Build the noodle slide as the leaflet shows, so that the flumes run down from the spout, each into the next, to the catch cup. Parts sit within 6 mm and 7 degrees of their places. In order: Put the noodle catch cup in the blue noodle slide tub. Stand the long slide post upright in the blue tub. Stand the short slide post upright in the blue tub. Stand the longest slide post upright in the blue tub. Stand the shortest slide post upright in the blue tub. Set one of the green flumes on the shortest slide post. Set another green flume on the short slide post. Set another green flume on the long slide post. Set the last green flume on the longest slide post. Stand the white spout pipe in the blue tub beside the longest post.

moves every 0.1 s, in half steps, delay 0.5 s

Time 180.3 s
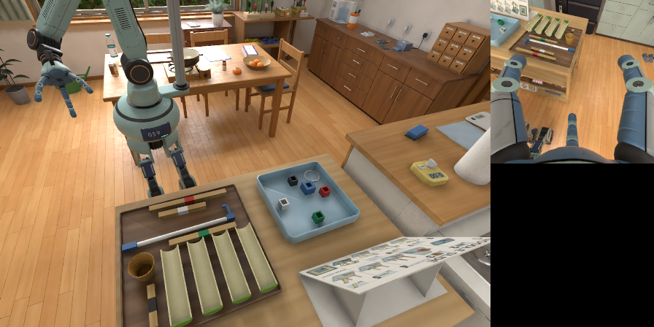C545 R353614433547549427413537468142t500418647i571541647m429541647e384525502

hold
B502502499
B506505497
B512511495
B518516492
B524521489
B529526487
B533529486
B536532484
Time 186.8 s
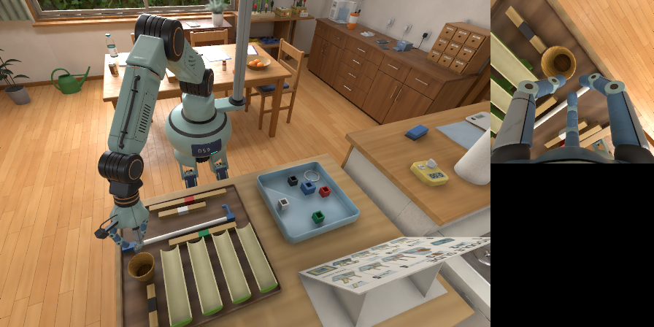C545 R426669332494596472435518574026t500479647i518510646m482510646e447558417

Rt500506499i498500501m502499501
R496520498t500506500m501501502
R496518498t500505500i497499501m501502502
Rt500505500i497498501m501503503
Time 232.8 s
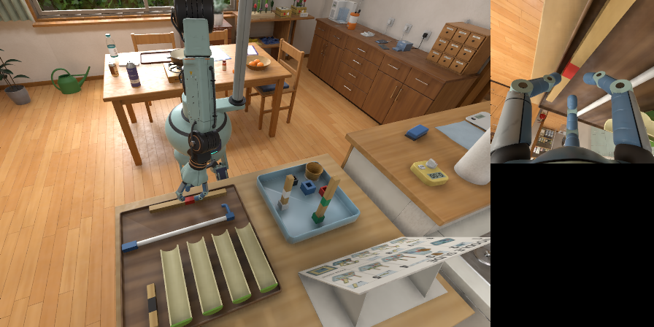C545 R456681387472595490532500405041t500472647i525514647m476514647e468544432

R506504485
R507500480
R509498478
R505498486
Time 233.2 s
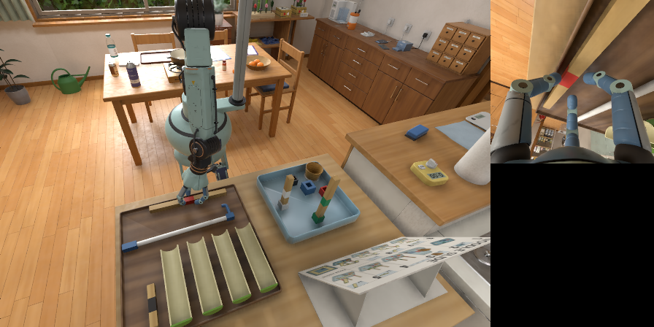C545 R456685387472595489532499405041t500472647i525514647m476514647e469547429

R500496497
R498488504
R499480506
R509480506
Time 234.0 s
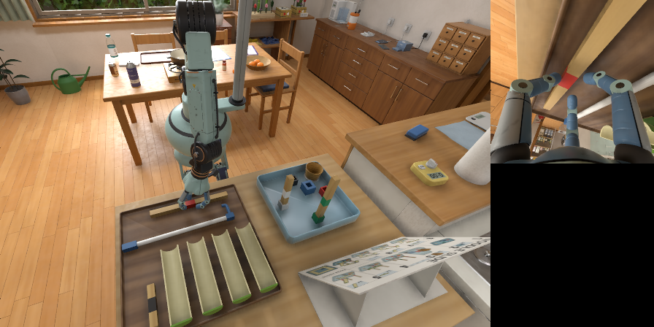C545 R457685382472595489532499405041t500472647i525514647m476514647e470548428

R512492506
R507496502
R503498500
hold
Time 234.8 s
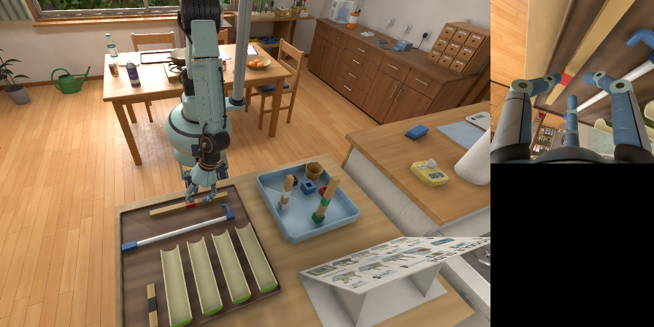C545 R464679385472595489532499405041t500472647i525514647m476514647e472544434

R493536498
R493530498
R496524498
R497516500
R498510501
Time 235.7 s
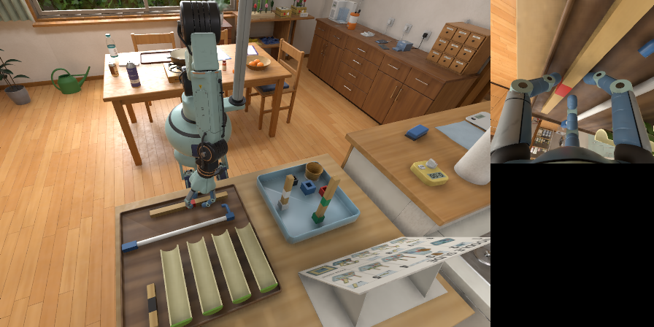C545 R463688385473596489534499406041t500472647i525514647m476514647e472549427

Rt500506500i498498501m504497500
Rt500506500i498498501m504498500
Rt500501500i498498501m505498500
Ri497498501m502499500
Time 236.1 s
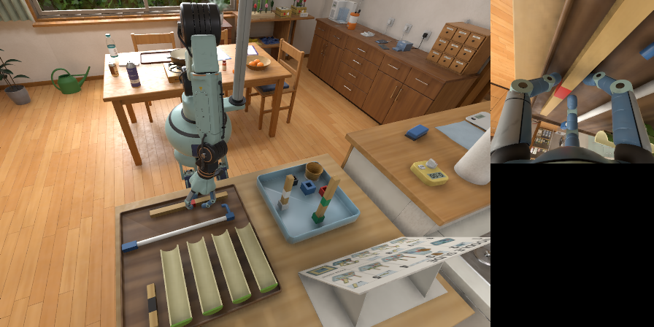C545 R463688385473596489534499406038t500473647i523514646m476514647e472549427

Rt500500499i497497500m500499499
Rt500508497i497497498m505496497
Rt500516493i488492493m516490492
Rt500523489i480487487m524485486
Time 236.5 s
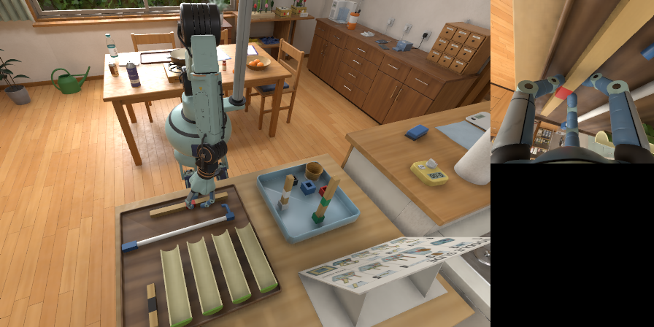C545 R462688385473596489534499406029t500479648i519512646m481512647e472549427

R500498500i482486488m519486488
R500488500t500518492i494489496m505489496
R500474500t500517493i494491496m506490495
R500458500
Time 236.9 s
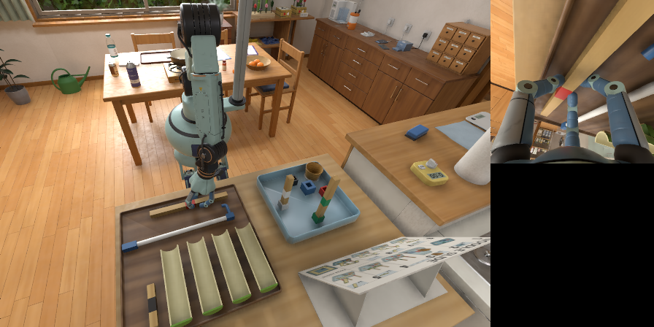C545 R462689385473596489534499406023t500479647i515511645m485511645e472549427

R500446500t500518491i493490494m508489493
R500464500t500520490i491488492m510487491
R500488500t500522488i489487490m512486489
Rt500523487i488486489m513485488
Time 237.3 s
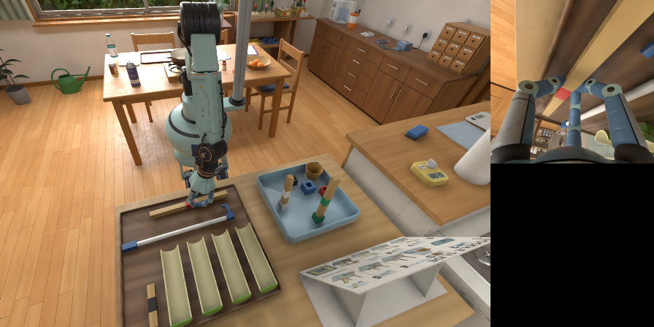C545 R462686385473596489534499406014t500480647i507510642m494510643e472548429

Rt500523488
R502498499498500501500i488486490
R506494491494502499500
R511488482491502494500
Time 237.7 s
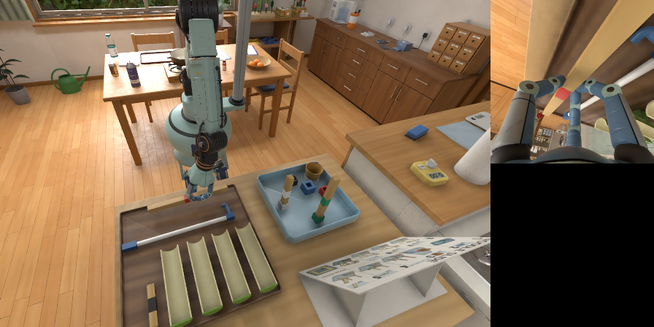C545 R462679385473596489534499406014t500480647i507510642m494510642e471543434

R522476466482502489500
R533466455475502484500
R550454444469502476500
R564446436465502471500
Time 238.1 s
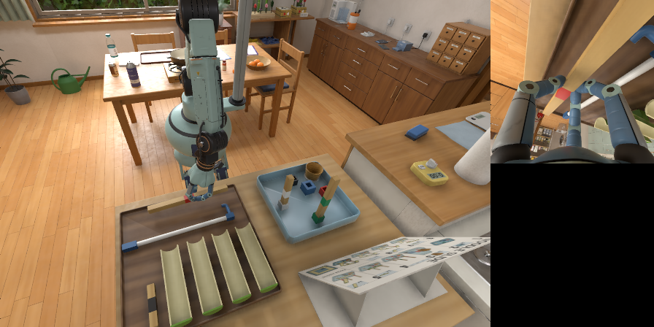C545 R463678384473595488533497406013t500480647i506510642m494510642e471543434

R577442439466502465500
R586440447469500463500
R592440460474496462500
R597440469477494460500
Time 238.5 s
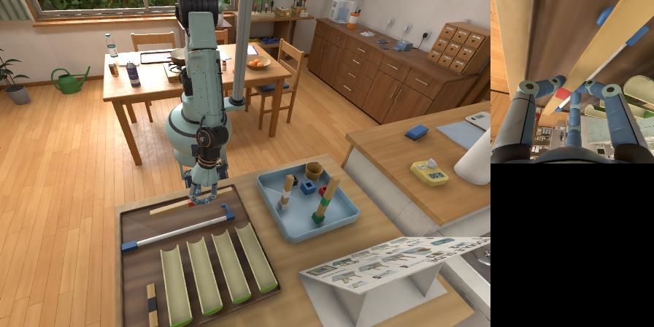C545 R469672376482595475531481407013t500480647i506510642m494510642e470541437

R597442479484492459500
R594448491490490460500
R598450503494486459500
R604450511498484458500
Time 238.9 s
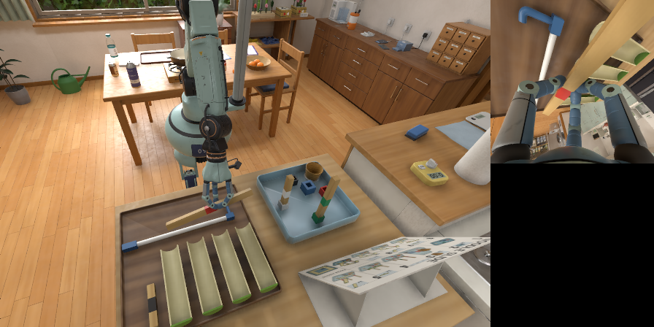C545 R489658362508587451520450416013t500480647i506510642m494510642e470536445

R605452523502484460500
R604454531507482460500
R602458541511480462500
R599462550516478462500
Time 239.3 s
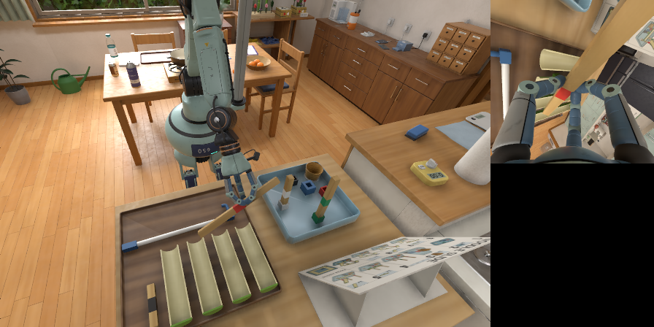C545 R511646359536575444509438422013t500480647i506510642m494510642e470534449

R595464558520474464500
R591468566524472469500
R586474573528472471500
R582478578532470473500
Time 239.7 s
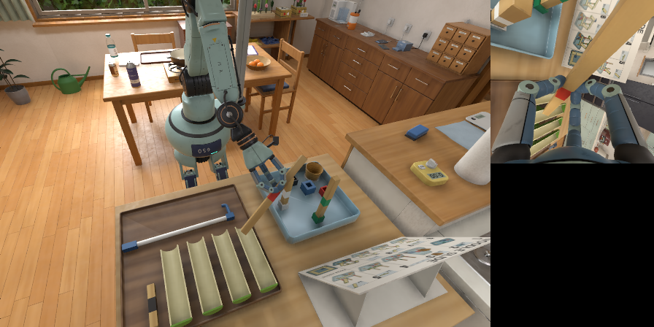C545 R532636364560564452501439421013t500480647i506510642m494510642e471534450

R574484577536470478500
R567490577538468484500
R560498572539468488500
R558506566540468490500
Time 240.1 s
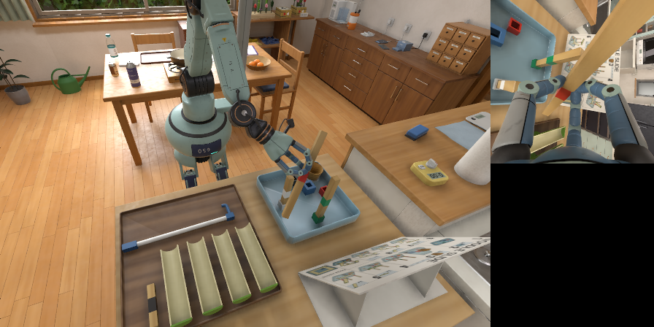C545 R556628380583551478504455411013t500480647i506510642m494510642e475535449

R560524549540468492500
R563544527538468496500
R558556496526476498500
R549558472512488499500
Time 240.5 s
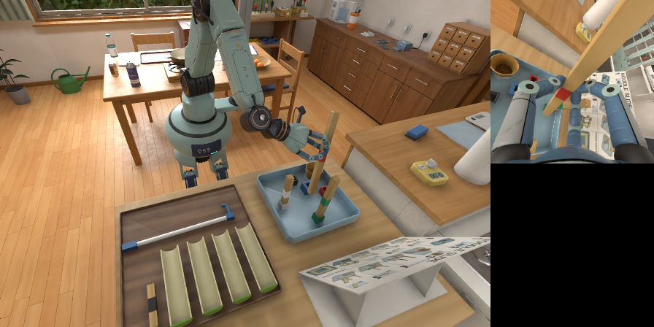C545 R571625397591541510521478405013t500480647i506510642m494510642e481539444

R529544475503496498500
R510526490
R500512497
hold
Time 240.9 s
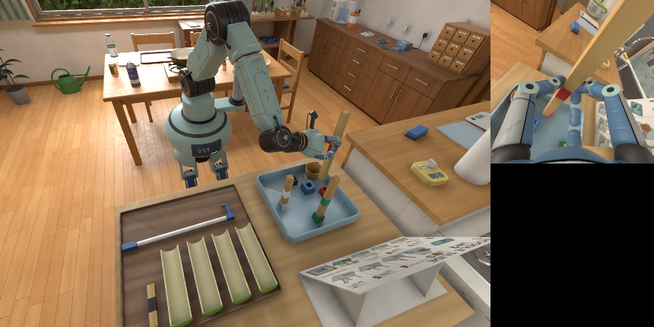C545 R584633404586532539541502409013t500480647i506510642m494510642e493554431

hold
hold
R498502501
R498506501
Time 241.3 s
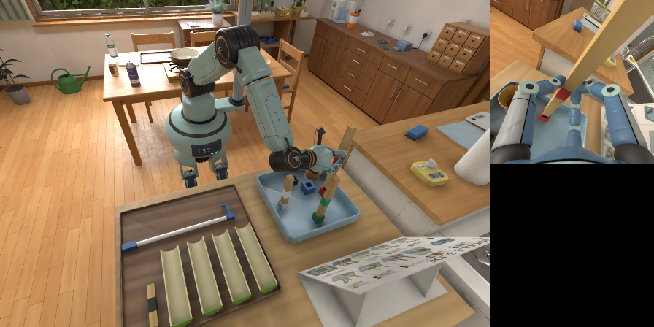C545 R588639401586530542543503410013t500480647i506510642m494510642e497561427

R500510500500502500500
R499512498
R500512500
R500510500
R500510500
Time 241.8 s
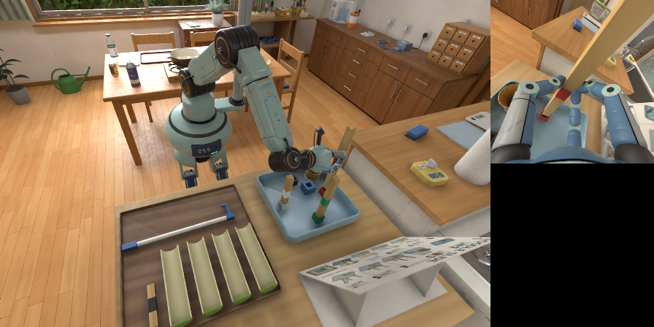C545 R588640401586530541543503410013t500480647i506510642m494510642e497562426

R500510500
R500512500
R500510500
R500510500
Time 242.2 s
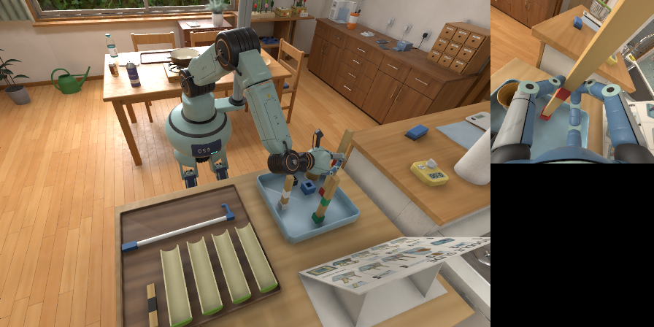C545 R588643401586530541542503409013t500480647i506510642m494510642e498563426

R500512500
R500512500
R500510500
R500510500
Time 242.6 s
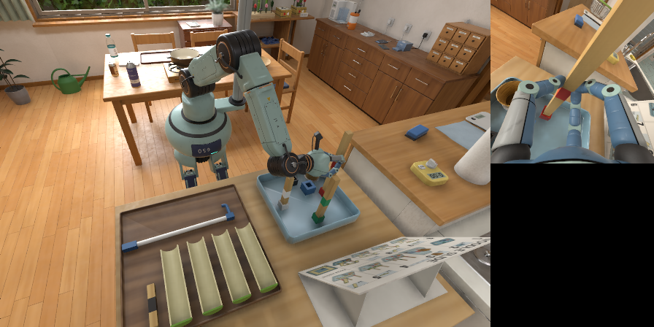C545 R588645401586530541542503409013t500480647i506510642m494510642e498564425

R500512500
R500512500
R500512500
R500510500
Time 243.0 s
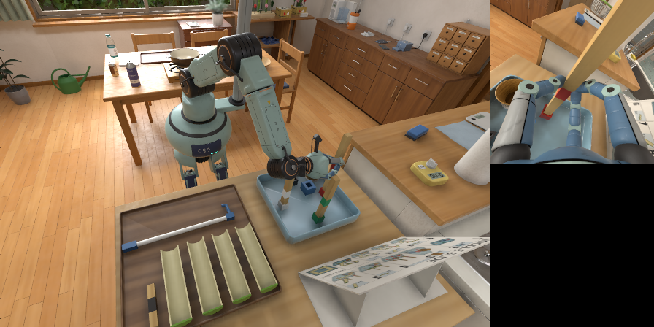C545 R588647401586530541542503409013t500480647i506510642m494510642e499565424

R497510500
hold
R502500499
R503500500
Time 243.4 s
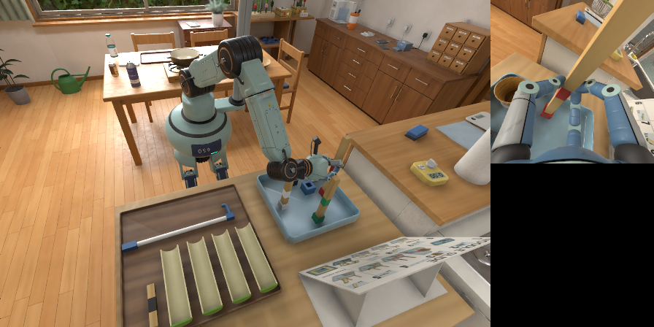C545 R588650401586530541542503409013t500480647i506510642m494510642e499567423

hold
hold
hold
hold
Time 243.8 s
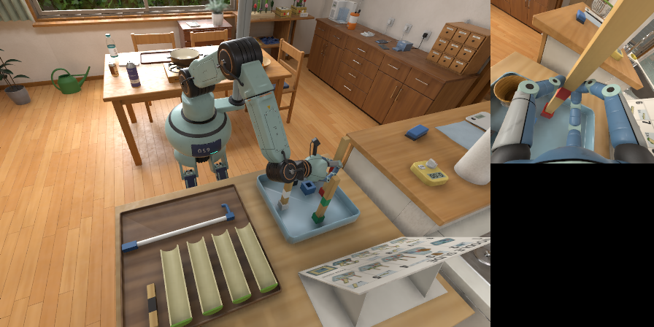C545 R588651401586530541542503409013t500480647i506510642m495510642e500568423

Rt500519490i489490491m510487491
Rt500508497i496495497m504494497
Rt500499500i501500500m499500500
Rt500497500i502501500m498501500
Rt500496499i504502500m496502500
Rt500493499i510503502m488504502
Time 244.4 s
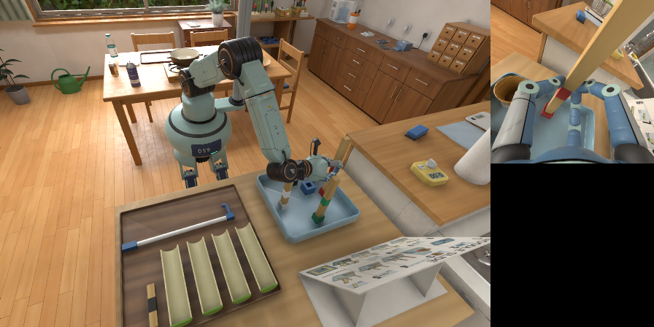C545 R588651401586530541542503409013t500480647i506510642m495511642e500568423

Ri512502504m484503504
Rt500497500i511502503
R497500500i508501502m492500502
R489496496i505500501
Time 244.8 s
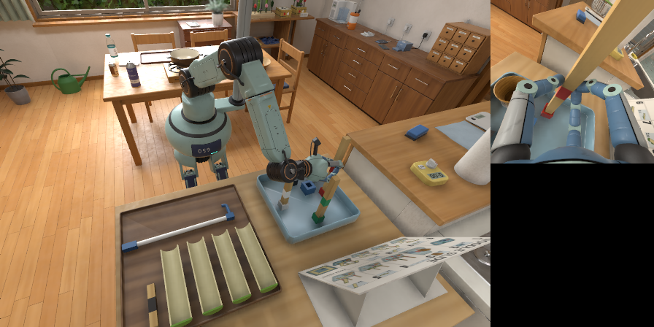C545 R588651401586530541542503409019t500477647i509512642m493512642e500568423

R480492490i503500501
R463482485498502501500i502500501m499500501
R445470481498504501500
R432456467489512498500m499500500
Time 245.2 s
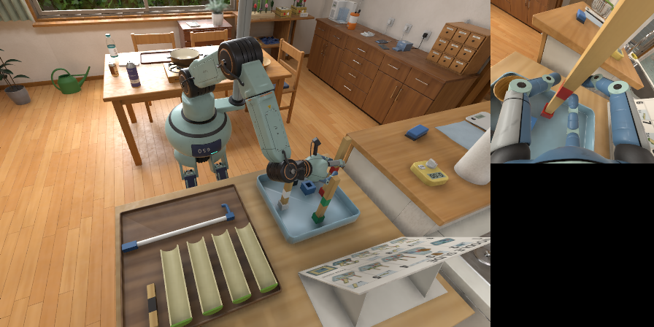C545 R588651401586530541542503409038t500472646i521514645m478514646e499568423

R422446447475524497500
R425452424462530496500
R433468405453530498500
R437482395451530502500
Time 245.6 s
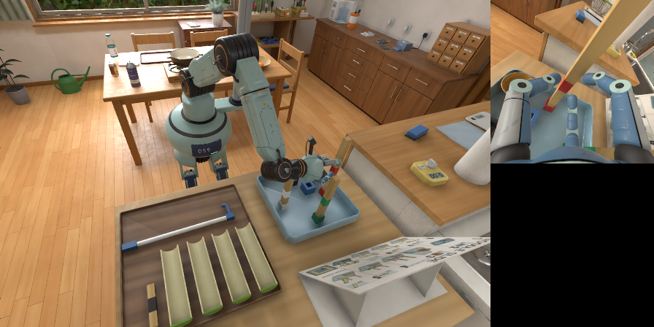C545 R582648398587531539541502409040t500472646i524514646m476514646e497565423

R436488390451530505500
R433494390452528509500
R429496391453526514500
R426500393453526518500
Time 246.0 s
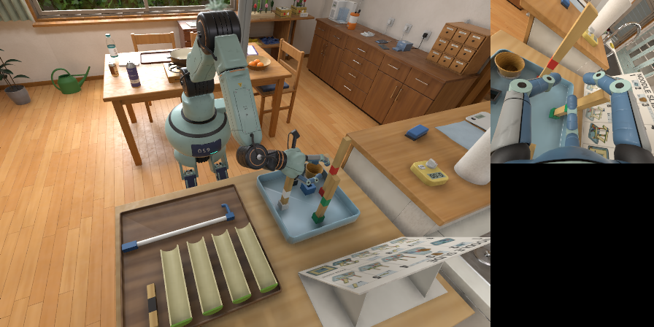C545 R564637381593535511521476405040t500472646i524514647m476514646e482551428

R423502395456526521500
R416504400458526524500
R410506402461524528500
R408506409464524532500
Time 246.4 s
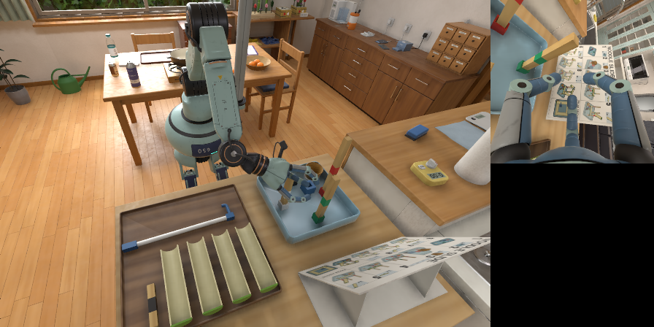C545 R550635359590539482506447415040t500472646i524514647m476514646e477549429

R403510413467524535500
R400510418471522537500
R395512422473520541500
R390516428477520543500
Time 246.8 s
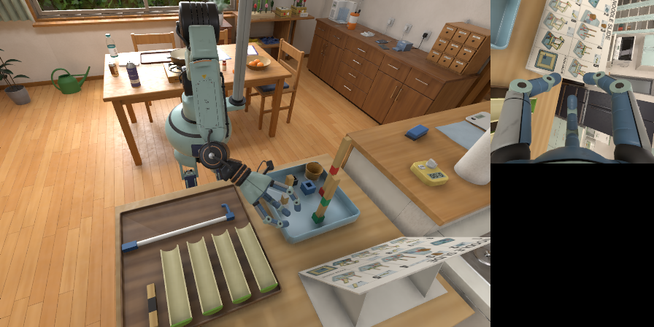C545 R529636334576543451504421438041t500472646i524514647m476514646e470549427

R387520435484520545500
R386520443488518547500
R384522450492514549500
R382528457499512551500
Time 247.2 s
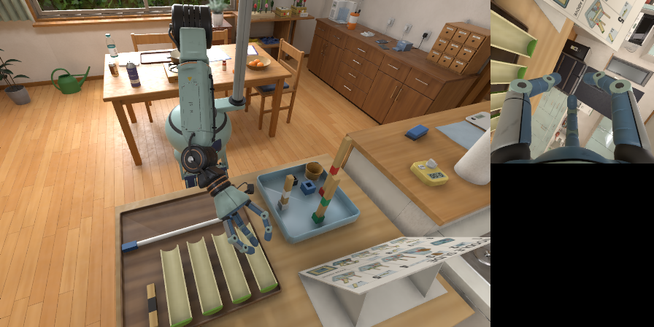C545 R506638315553548430520413456041t500472646i524514647m475514646e466551424

R381532463503512553500
R403528476507508542500
R435522487509504528500
R453516491507502522500
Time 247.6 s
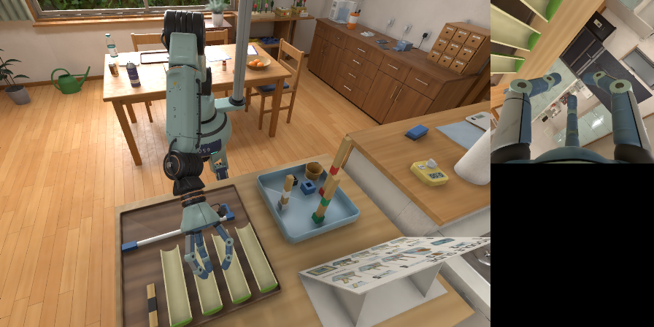C545 R480642303526554420544420460041t500472646i524514647m475514646e462554420

R456516491509500521500
R454516492509500521500
R458516494509500518500
R463516498511498514500
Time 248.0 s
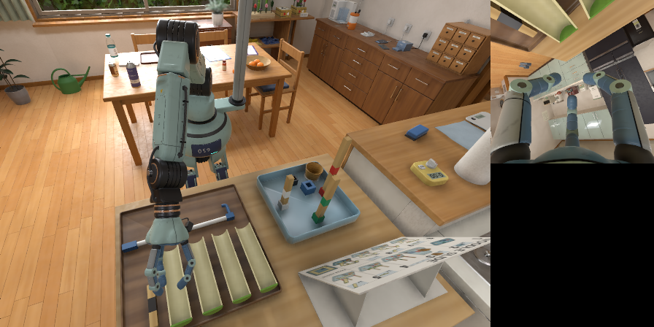C545 R458649298504562422564438454041t500472646i524514647m475514646e459558417

R467516500513496513500e490512490
R468516494514496515500
R469524506517494515500
R467494503511494514500
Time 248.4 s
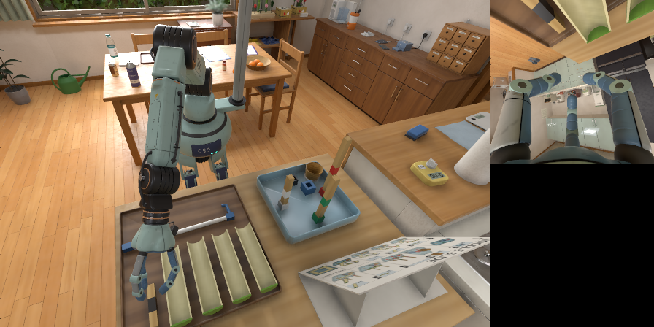C545 R448653297494567426573452451041t500472646i524514647m475514646e457561414

R464530502518492517500
R454546505529484521500
R449550516538472524500
R463550521539462518500
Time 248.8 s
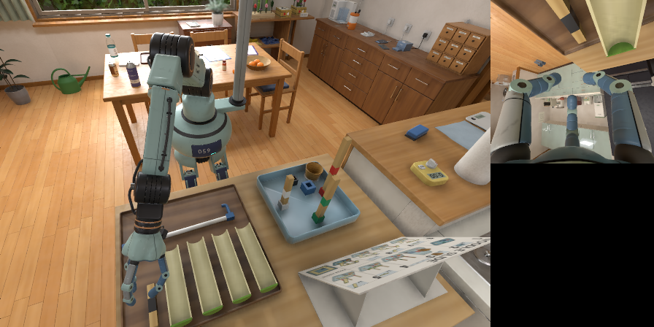C545 R441656297489573432578465449041t500472646i524514647m475514646e455563412

R482548519537456509500
R499542516534452502500
R510534513528448497500
R521526511520446490500
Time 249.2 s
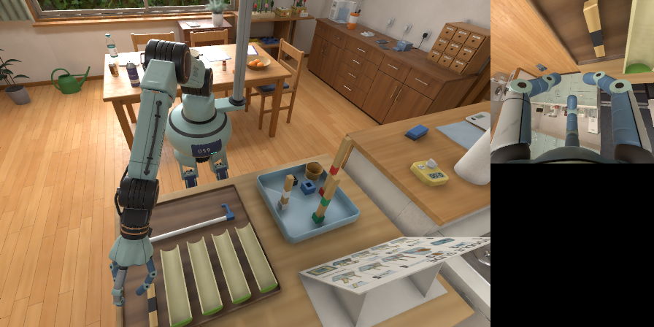C545 R431665300485583447588487455041t500472646i524514647m475514646e451570408

R530520510516446485500
R534512509509444483500
R533508507505450484500
R524502505503466488500
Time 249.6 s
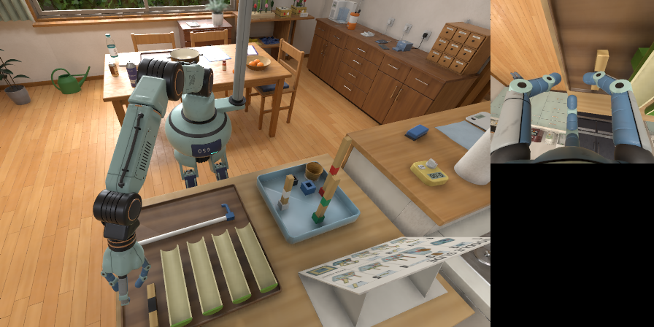C545 R430674304498594466599498487041t500472646i524514647m475514646e446580403

R512500503501480492500
R507500502
R503500500499498498500
R500500500
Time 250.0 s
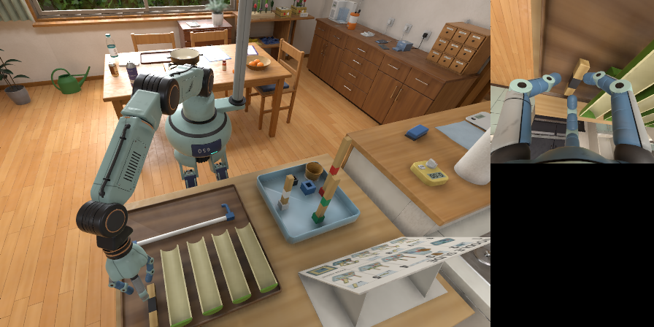C545 R438677306520595478596486526041t500472646i524514647m475514646e443588401

hold
hold
hold
R503518500498504501500
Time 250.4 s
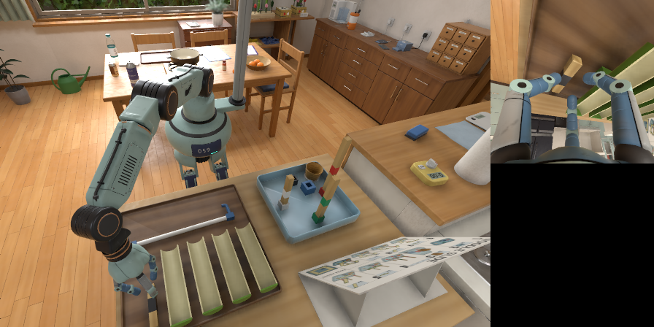C545 R440677307525595480592482534041t500472646i524514647m475514646e442590400

R506536501500506503500
R506542501
R505534496
R503526498
R503520498
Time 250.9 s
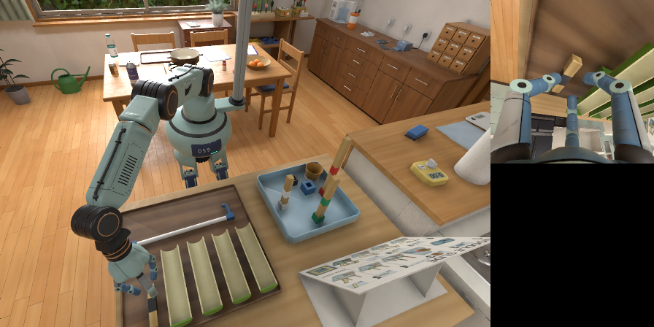C545 R440678307525595480592483534041t500472646i524514647m475514646e442590400

R502512499
hold
hold
Rt500504500i496498500m504498500
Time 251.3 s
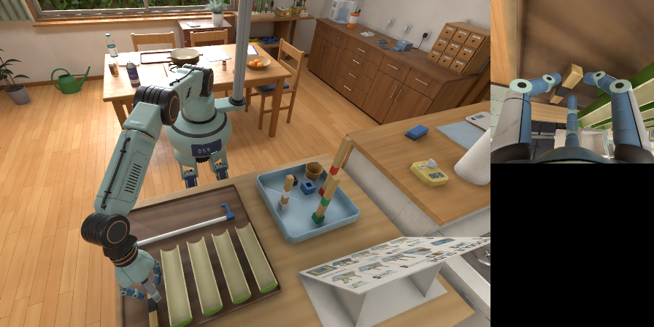C545 R441686307524595479593484532041t500472646i524514647m475514646e443595399

hold
Rt500504500i495497500
Rt500504500i495497500m504498500
Rt500504500m504498500
Rt500499500i495497500m501499500
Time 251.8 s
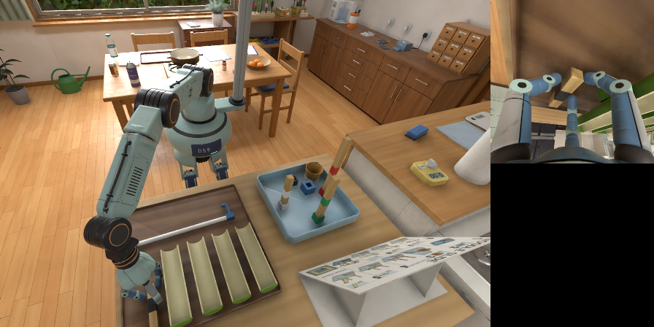C545 R442688306524595479593484532039t500473646i524514647m476514646e443596398

Rt500503498i495497497m504497498
Rt500512495i486491492m514491493
Rt500521491i479487486m522486487
Rt500522489i481486486m520486487
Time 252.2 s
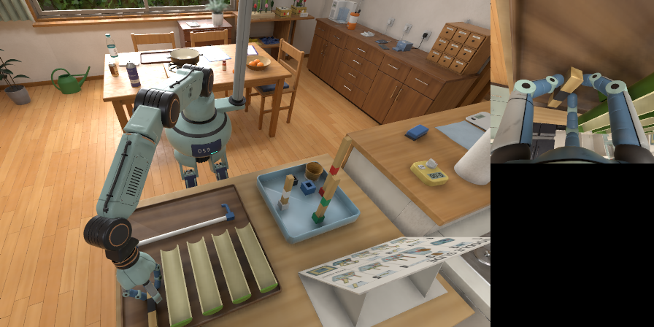C545 R442688306524595479593484532029t500477647i518511647m480512647e443596398

R500498500t500523488i488485490m512487491
R500488500t500524488i492485493m507487494
R500476500t500522489i493484493m506486494
R500458500i494483493
